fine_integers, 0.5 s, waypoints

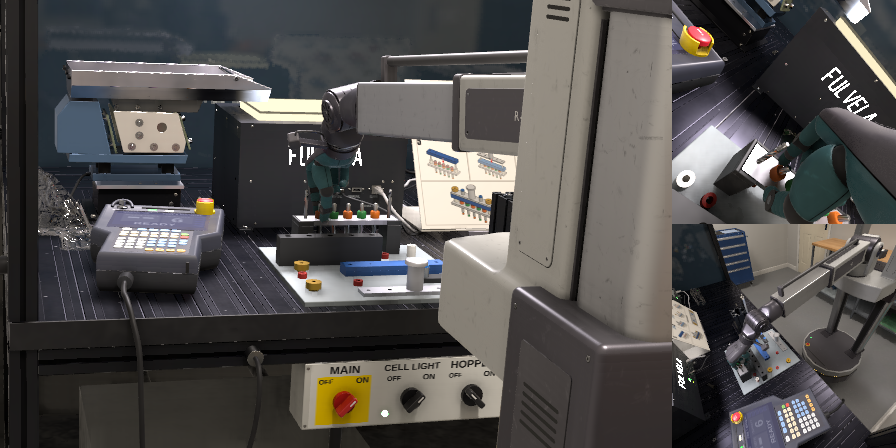R 897 119 82, 4 -7 -100, 100 0 4, 11, tips 15 26 122, 15 69 123, 6 35 86, -9 32 76, -18 32 68. Base. Camera -886 638 509, 93 -29 -23, -28 -96 6
89743,11902,8212,21627,21664,-281,1069,1533,2636,12201,1519,6863,12290,627,3548,8604,-886,3157,7582,-1846,3171,6783,0,0,0

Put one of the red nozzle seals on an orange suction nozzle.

89756,11883,10185,21628,21664,-281,1058,1535,2571,12179,1509,6855,12288,603,3627,8698,-888,3162,7735,-1746,3271,6982,7,23,-2
